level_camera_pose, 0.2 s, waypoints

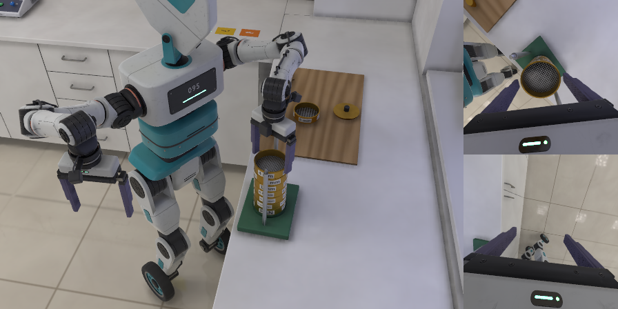R -345 913 797, 0 100 0, -99 0 15, 128. L 96 1027 1085, 0 100 0, 72 0 -70, 118. Base. Camera 1265, -2 68 73, 100 3 0
R414728449500600500401500515128 L524757521500600500572500430118 B500500500

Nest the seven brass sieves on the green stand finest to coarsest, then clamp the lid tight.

L524746522500600500572500430118
